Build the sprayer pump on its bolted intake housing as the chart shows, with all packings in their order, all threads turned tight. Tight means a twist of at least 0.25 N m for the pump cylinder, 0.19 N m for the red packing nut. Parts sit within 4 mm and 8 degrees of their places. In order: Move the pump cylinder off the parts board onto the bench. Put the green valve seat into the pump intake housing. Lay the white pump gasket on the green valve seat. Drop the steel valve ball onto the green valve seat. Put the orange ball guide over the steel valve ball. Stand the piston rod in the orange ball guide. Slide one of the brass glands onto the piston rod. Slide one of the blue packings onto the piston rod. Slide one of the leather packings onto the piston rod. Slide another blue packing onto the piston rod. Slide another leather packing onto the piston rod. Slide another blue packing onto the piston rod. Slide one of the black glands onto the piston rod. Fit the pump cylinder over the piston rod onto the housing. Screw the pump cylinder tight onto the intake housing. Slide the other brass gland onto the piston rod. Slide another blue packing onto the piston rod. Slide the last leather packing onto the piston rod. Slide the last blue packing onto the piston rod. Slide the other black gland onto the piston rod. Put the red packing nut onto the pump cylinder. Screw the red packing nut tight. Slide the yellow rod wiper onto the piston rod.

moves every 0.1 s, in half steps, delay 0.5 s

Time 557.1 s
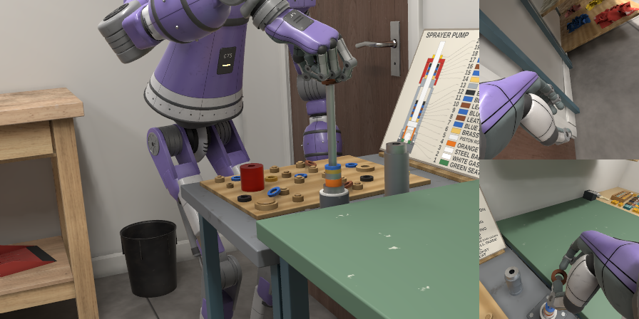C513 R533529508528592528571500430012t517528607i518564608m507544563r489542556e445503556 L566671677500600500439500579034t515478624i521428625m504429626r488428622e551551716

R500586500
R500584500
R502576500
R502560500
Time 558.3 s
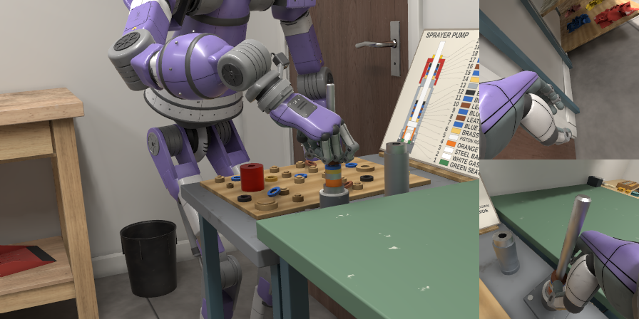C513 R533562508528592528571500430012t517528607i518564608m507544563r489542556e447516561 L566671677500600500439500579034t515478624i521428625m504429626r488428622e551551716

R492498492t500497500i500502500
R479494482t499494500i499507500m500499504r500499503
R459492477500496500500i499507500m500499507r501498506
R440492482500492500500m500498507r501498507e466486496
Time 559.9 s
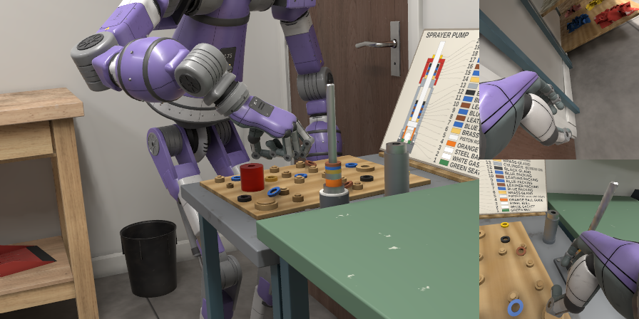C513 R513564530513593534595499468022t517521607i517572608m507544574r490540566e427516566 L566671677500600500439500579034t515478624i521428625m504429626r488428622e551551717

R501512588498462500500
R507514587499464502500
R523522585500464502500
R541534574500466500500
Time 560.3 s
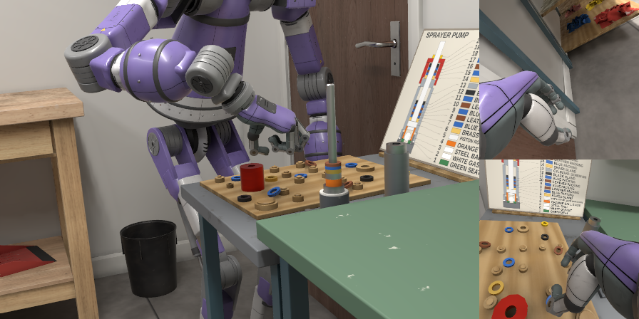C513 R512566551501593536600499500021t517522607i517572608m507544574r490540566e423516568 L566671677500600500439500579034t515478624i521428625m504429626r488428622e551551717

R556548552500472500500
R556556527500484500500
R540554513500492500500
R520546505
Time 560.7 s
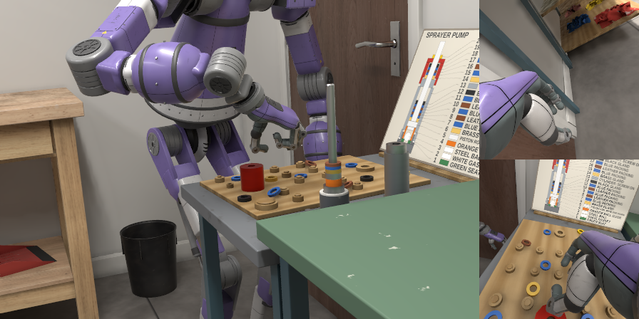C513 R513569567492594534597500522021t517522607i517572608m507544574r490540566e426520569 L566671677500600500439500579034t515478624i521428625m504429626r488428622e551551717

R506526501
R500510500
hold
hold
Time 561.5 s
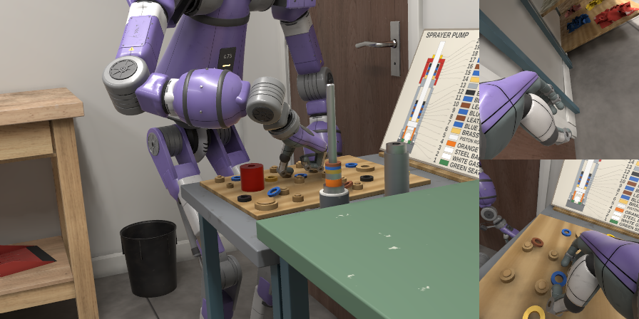C513 R524583575487594532593500536021t517522607i517572608m507544574r490540566e440529571 L566671677500600500439500579034t515478624i521428625m504429626r488428622e551551717

Ri500495500
Rt500501500i500495500
Rt500502500i501495500
Rt499500499i500498499
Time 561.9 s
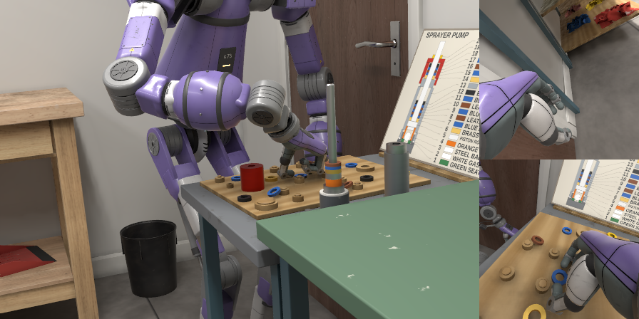C513 R524585575487594532593500536015t517526607i517568608m507544574r490540566e440530571 L566671677500600500439500579034t515478624i521428625m504429626r488428622e551551717

Rt500503498i501497498m500500497r500500497
R500498500t500505497i500496497
R500488500m500500497r500500497
R501470496t500506498i501493498m500500497r500500497
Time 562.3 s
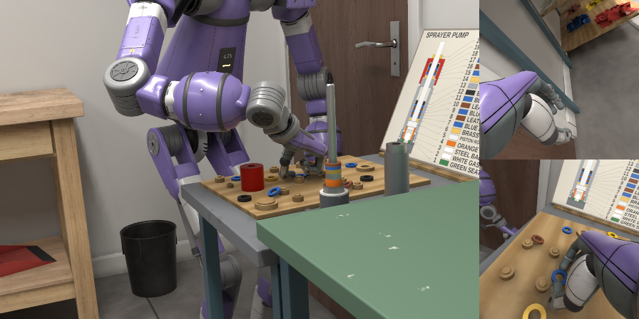C513 R524585575488594532593500536012t517526607i518563608m507544574r490540566e440530571 L566671677500600500439500579034t515478624i521428625m504429626r488428622e551551717

R501448477500510500500m500500497r500500497
R502430456500520500500i501492497m500500497r500500497e485464479
R504420439500528500500
R505416427500534500500m500500497r500501497
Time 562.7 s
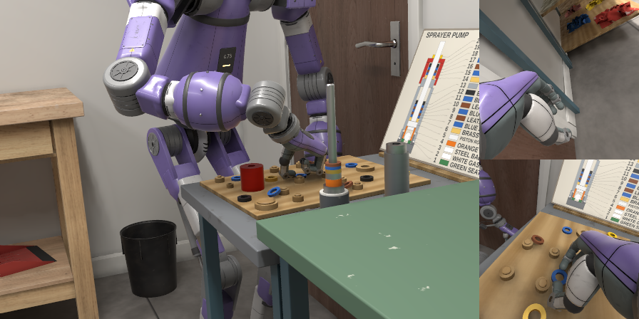C513 R524584575487594532593500536012t517528607i517564608m507544571r490540563e440529571 L566671677500600500439500579034t515478624i521428625m504429626r488428622e551551717

R506418422500536500500
R506418422500536500500
R504420425500536500500m500500497r500501498
R504418425500536500500
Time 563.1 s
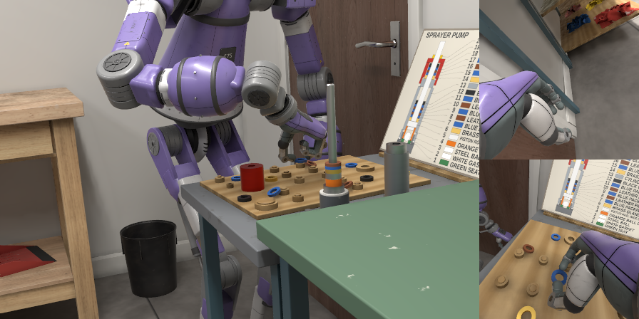C513 R525570567491594533597500525012t517528607i517564609m507544568r490540560e437523567 L566671677500600500439500579034t515478624i521428625m504429626r488428622e551551716

R504418423500536500500
R506418424500536500500
R506418422500536500500
R506422424500536500500
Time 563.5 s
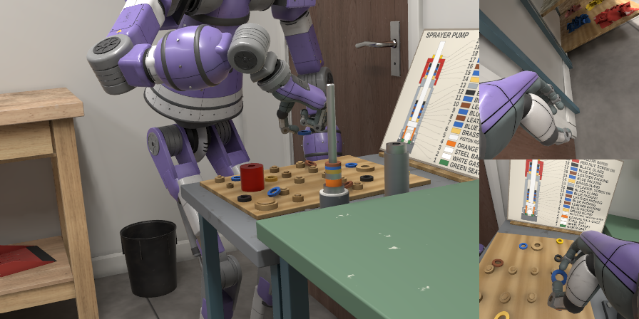C513 R526553551500594534600500498012t517528607i517564609m507544565r490542557e435516563 L566671677500600500439500579034t515478624i521428625m504429626r488428622e551551716

R505430420498536500500
R506442416498536500500
R506464408500538500500e529468485
R508488407500538500500
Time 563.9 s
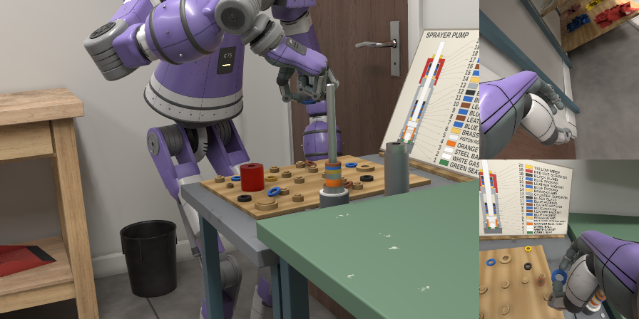C513 R527536535509594533596500473012t517528607i517564609m507544563r490542556e437509560 L566671677500600500439500579034t515478624i521428625m504429626r488428622e551551716

R505508420498530500500
R505516443498520499500
R501514471498510499500
R500506490498504500500
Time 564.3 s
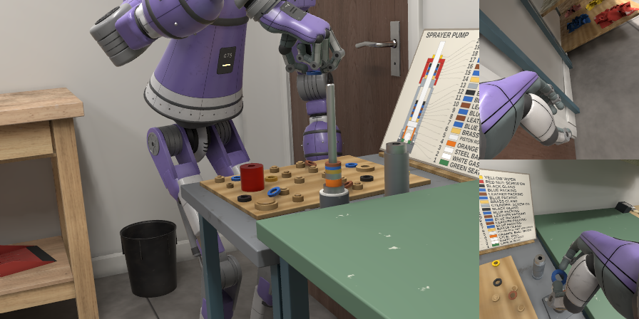C513 R529524517517594530586501449012t517528607i517564609m507544563r490542556e443502556 L566671677500600500439500579034t515478624i521428625m504429626r488428622e551551716

R500502500
hold
R502502501
R506500507
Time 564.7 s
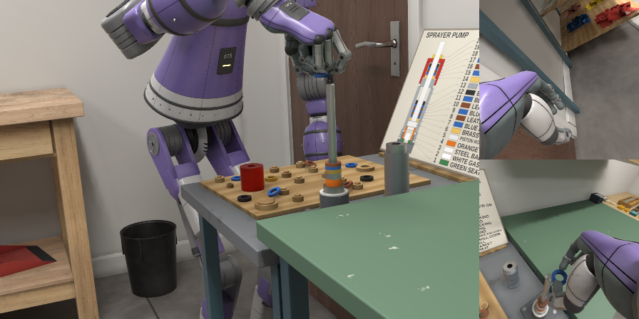C513 R530526504522594526576500435012t517528607i517564609m507544563r490542556e448500555 L566671677500600500439500579034t515478624i521428625m504429626r488428622e551551717

R512502516
R515504519
R514506515
R511508510
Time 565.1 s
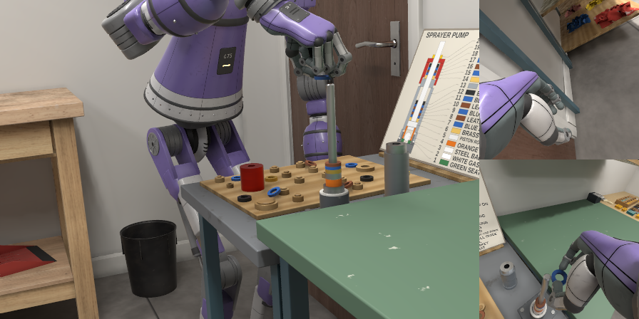C513 R530526504522594526576500435012t517528607i517564609m507544563r490542556e448501555 L566671677500600500439500579034t515478624i521428625m504429626r488428622e551551717

R505512505
R500514502
R500516500
R500520498
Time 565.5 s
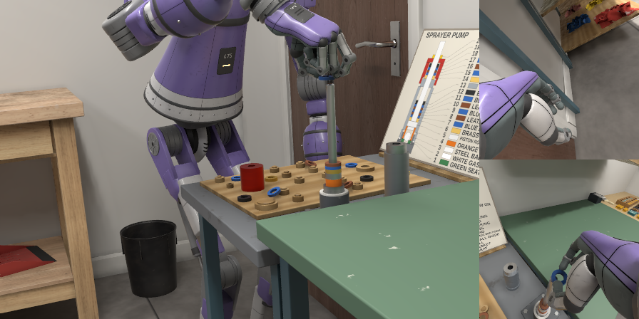C513 R532527508522594526576500435012t517528607i517564609m507544563r490542556e448502556 L566671677500600500439500579034t515478624i521428625m504429626r488428622e551551717

R500530500
R500548500503500497500
R500566500507500494500
R500576498507500494500
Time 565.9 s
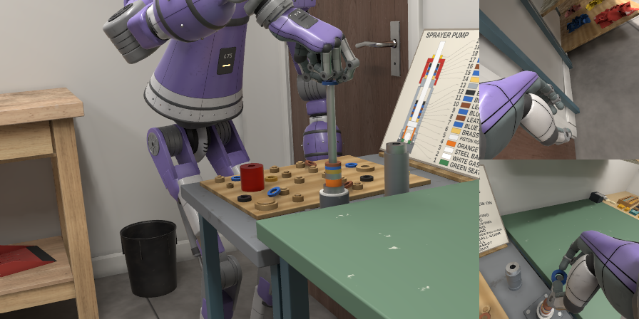C513 R533529508522594526576500435012t517528607i517564609m507544563r490542556e448503556 L566671677500600500439500579034t515478624i521428625m504429626r488428622e551551717

R500580500
R500582500
R500578500
R500558500
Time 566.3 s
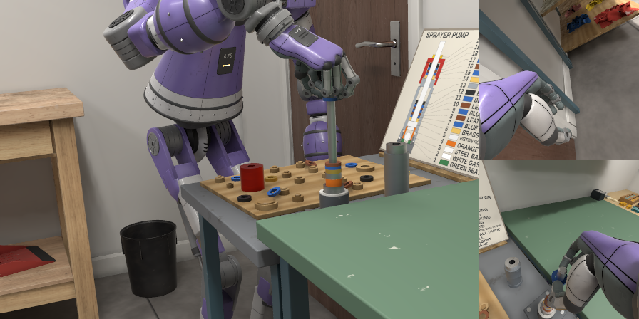C513 R533539508524593528576500435012t517528607i517564609m507544563r490542556e447507558 L566671677500600500439500579034t515478624i521428625m504429626r488428622e551551717

R500534500
R500514500
R500506500
hold
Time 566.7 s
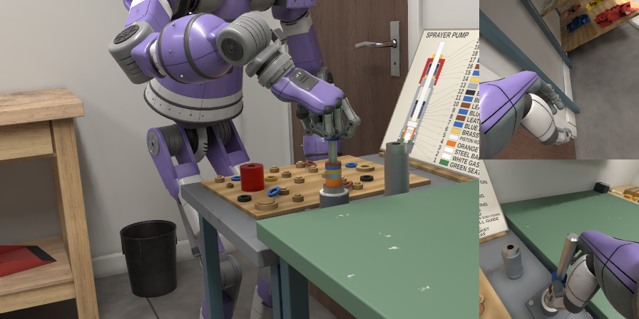C513 R533557508525592530576500435012t517528607i517564609m507544563r490542556e449514560 L566671677500600500439500579034t515478624i521428625m504429626r488428622e551551717

hold
R500502500t501504498i501494497m500501500r500501500
R500504500t500501499i500498499
Rt500499500i500501500m500499500r500499500e498496499
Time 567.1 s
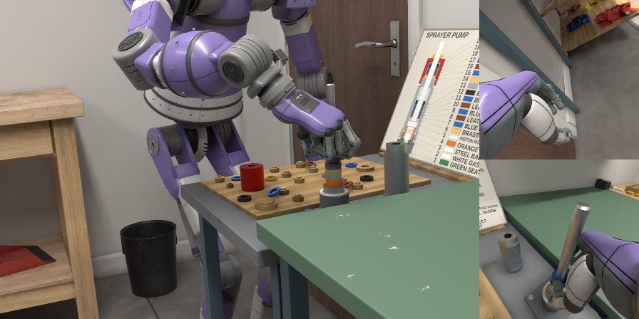C513 R533560508525592530576500435012t517528607i517564609m507544563r490542556e450516561 L566671677500600500439500579034t515478624i521428625m504429626r488428622e551551717

R500502498i500502500m500499500r500499500
R491498490t500497500i500503500
R480494484t499494500i499507500m500500504r500499503
R458490488502506500500t499495499i499507499m500500506r500499505
R437490503501510498500m499501507r500498506
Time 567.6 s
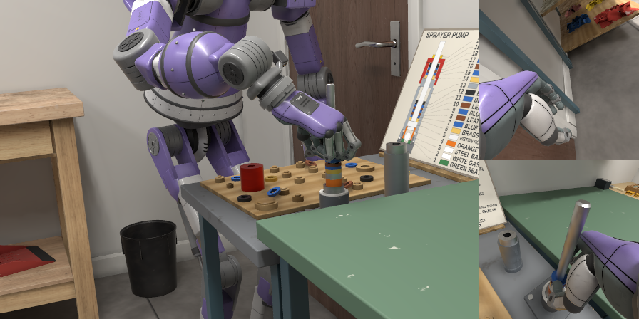C513 R533561508525592529576500435012t518527607i517564608m507544563r490542556e450516561 L566671677500600500439500579034t515478624i521428625m504429626r488428622e551551717

R422496534501516498500m499500506r500499506
R418500559501522498500m500500505r500500505
R437506569503530497500
R463510569503536495500m500500502
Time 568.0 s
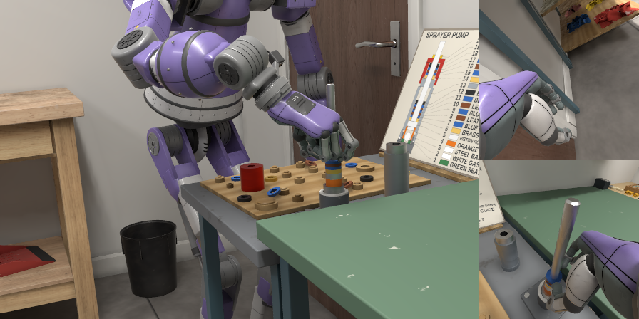C513 R529560506526592530575500434020t517522607i517571608m507544566r490541559e447515561 L566671677500600500439500579034t515478624i521428625m504429626r488428622e551551717

R496516561505536495500r500500501
R515518552505538495500i500499500
R529518542505538495500e505528513
R536518537503538495500
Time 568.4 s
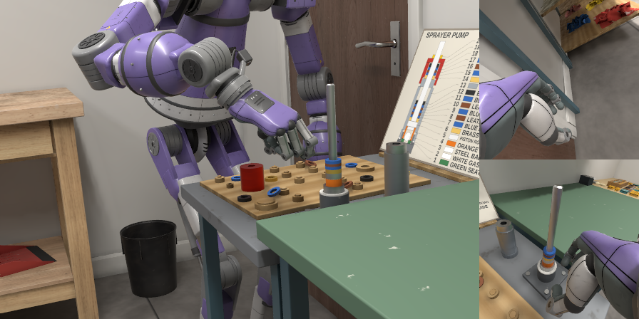C513 R513560517533591525561499421022t517521606i517573608m506544573r490540565e423514567 L566671677500600500439500579034t515478624i521428625m504429626r488428622e551551717

R541520533503540495500
R545520534503540495500
R547520534503540495500
R547520532503540495500
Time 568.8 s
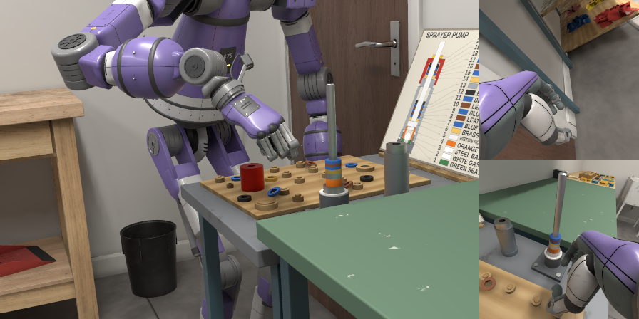C513 R516564527542589517538500407022t517521606i517572608m506544574r490540566e417517572 L566671677500600500439500579034t515478624i521428625m504429626r488428622e551551717

R547520532503538497500
R547520534503538497500e575552527
R549520533501540496500e577546530
R547522534501540496500
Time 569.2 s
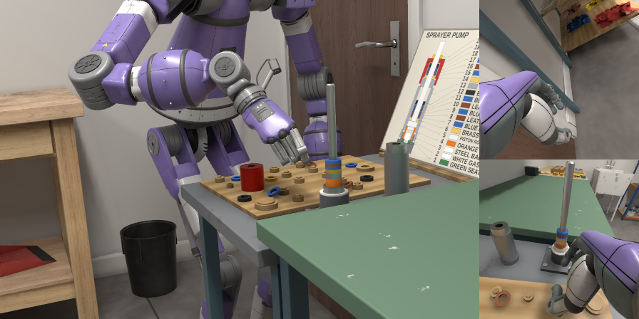C513 R526568534548588506510501400021t517521606i517572608m506544574r490540566e426529576 L566671677500600500439500579034t515478624i521428625m504429626r488428622e551551717

R547528534503538497500
R544536530503536497500
R530542521501524498500
R515542513500512498500
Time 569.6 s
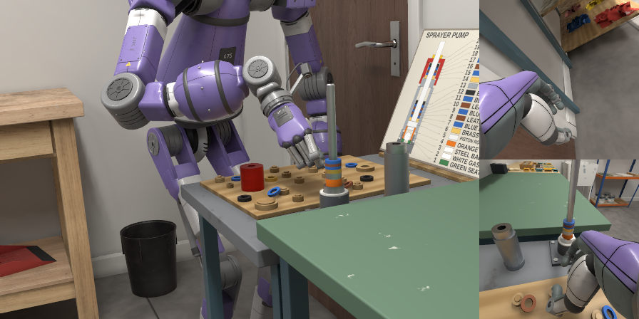C513 R535571539550586495485503401021t517521606i517572608m506544574r490540566e441540582 L566671677500600500439500579034t515478624i521428625m504429626r488428622e551551717

R505528505
R502510501500502500500
hold
hold
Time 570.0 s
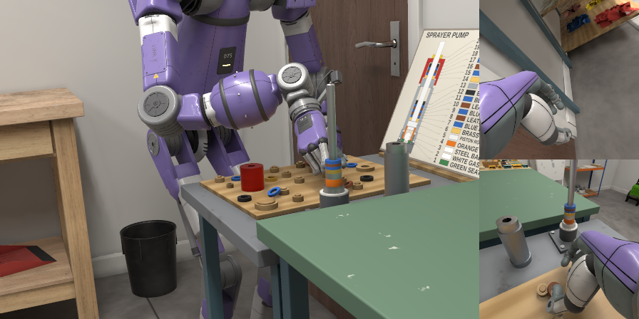C513 R544578545550585484461506408021t517521606i517572608m506544574r490540566e456547590 L566671677500600500439500579034t515478624i521428625m504429626r488428622e551551716

R500508498511496502500t500503500i500497500
R499514496519496503500t501505500i501495500
R499512496515496502500e503492487
Ri501495500
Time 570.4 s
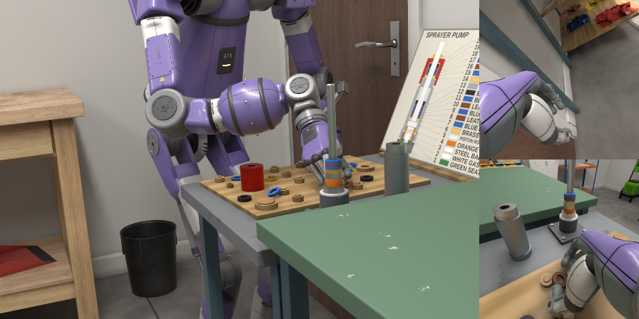C513 R544582546550585483459506409021t517521606i517572608m506544574r490540566e457548592 L566671677500600500439500579034t515478624i521428625m504429626r488428622e551551716

Rt500502500i500495500
R500508500502500500500t500502500i500495500
Rt500503500i500495500
Rt500503500i500495500
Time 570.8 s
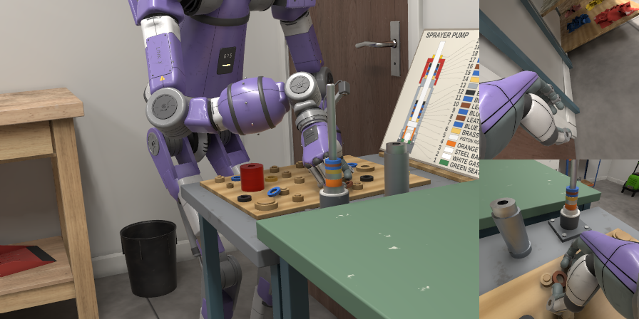C513 R544583545549587491461513409015t517526606i518567608m506543573r490540566e458547590 L566671678500600500439500579034t515478624i521428625m504429626r488428622e551551716

Rt500504500i500495500
R500506502t500504500i501495500
R500494500t500504500i501495500
R498478499502498500500t500503500i501495500
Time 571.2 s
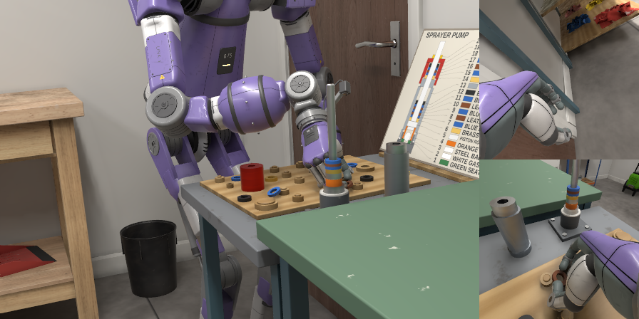C513 R544583545548587491461512409009t517529606i518562608m506543573r490540566e458547590 L566671677500600500439500579034t515478624i521428625m504429626r488428622e551551716

R491446488500490502500t500503500i500495500
R482420478498480507500t500503500i500496500
R473404465494472510500t500503500e472460443
R470404462495468512500t500504500i500498499e466452438
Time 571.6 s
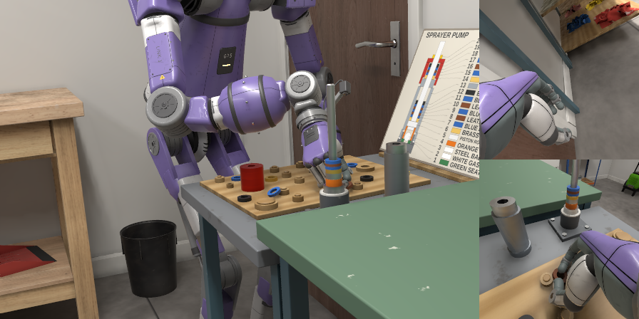C513 R544583546548587491461513409002t517533607i519557608m506543574r490540566e458547590 L566671677500600500439500579034t515478624i521428625m504429626r488428622e551551716

R467398457495466514500t500504500e467446440
R467398459495464514500t500505500e470442446
R467398457495464512500t500505500e471440447
R467400459495464512500t501502498i501497498m500500499r500500499e474438451
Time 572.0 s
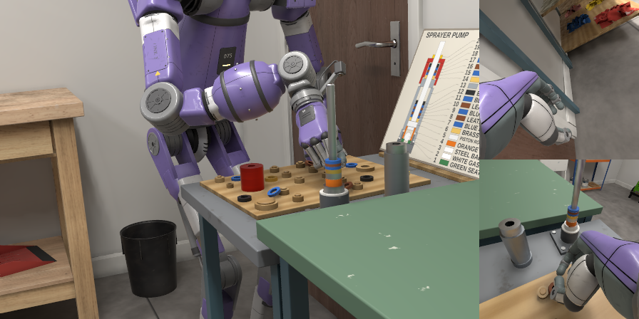C513 R540566540545589496475509404000t517537607i519552608m506544574r490540566e454542583 L566671677500600500439500579034t515478624i521428625m504429626r488428622e551551717

R467402459495466514500t501502498m500500497r500500497
R467400459493466514500
R469406458495466512500m500500497r500500497
R471410456495464512500m500500497r500501497
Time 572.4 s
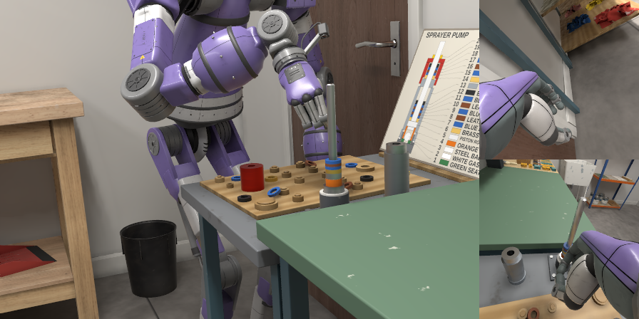C513 R534547533537593502496504400000t517540607i519552608m506544574r490540566e448530571 L566671677500600500439500579034t515478624i521428625m504429626r488428622e551551717

R480430451495464512500
R493458446493464512500
R511502437493466512500t500501499
R525538432495470512500i500498499
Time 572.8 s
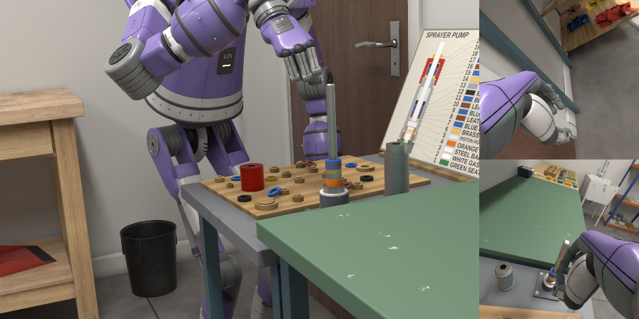C513 R526527525527596507521501402000t518540606i520551608m506544571r490540563e444518562 L566671677500600500439500579034t515478624i521428625m504429626r488428622e551551717

R528552446496478509500
R522544464497488505500
R514526482496494501500
hold
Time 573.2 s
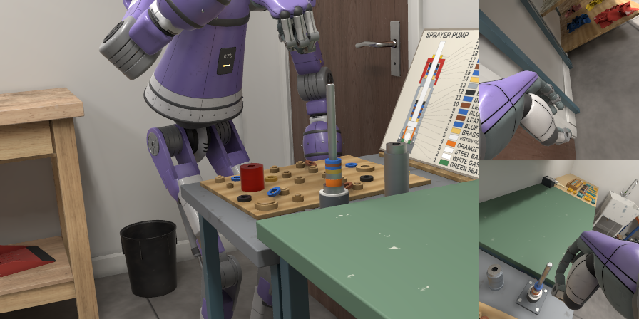C513 R524517513517598508545500411000t518540606i520551608m506544569r490541561e446509558 L566671677500600500439500579034t515478624i521428625m504429626r488428622e551551717

hold
hold
R515502513502506500500
R533502527501512498500t500497500i499504500m500500501r500500501
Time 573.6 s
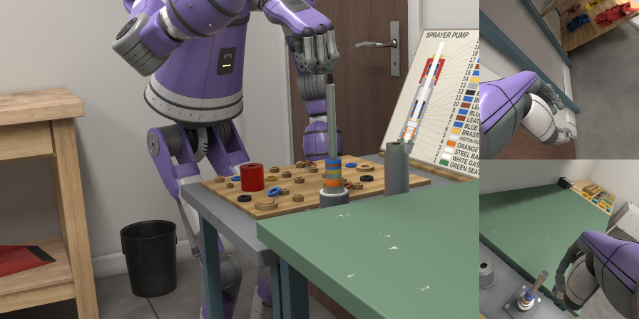C513 R528526505512599508555500417000t517539606i519551608m506544568r490541561e451509558 L566671677500600500439500579034t515478624i521428625m504429626r488428622e551551717

R556506550503518495500t499489501i498514501m500500502r500499503
R565512564502522493500t499484501i497520500m500501504r500499505
R563530571502524491500t500486501i498517500
R551548574502524493500t500491500m500500502e524538521
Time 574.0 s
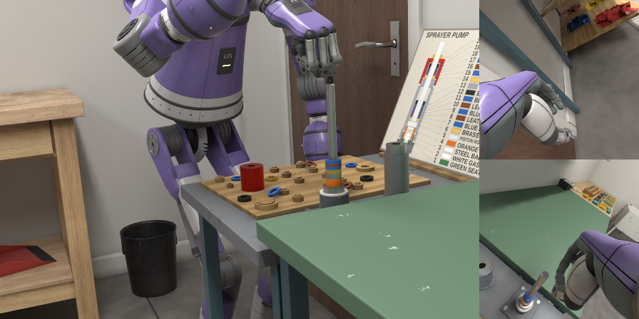C513 R530526507512599508553500415000t517539606i519551608m506544568r490541561e452510558 L566671677500600500439500579034t515478624i521428625m504429626r488428622e551551717

R532568570502522493500t500496499m500499502
R513580563502518493500m500499502
R500592558503514495500
R494592553503512495500
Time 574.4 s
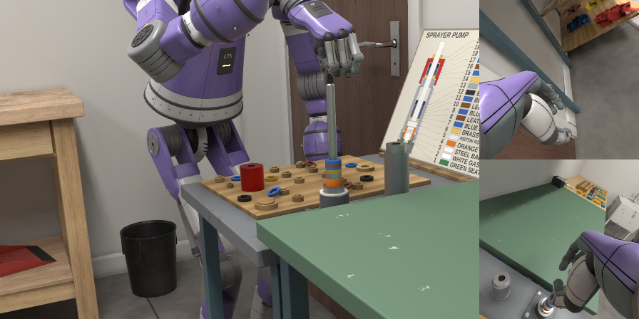C513 R543531520519598507539499408019t517524607i517571608m506544572r490540566e459515561 L566671677500600500439500579034t515478624i521428625m504429626r488428622e551551717

R492596553503512497500
R490594552501512498500
R491592547501512498500e477542539
R492590543501510496500e480536536
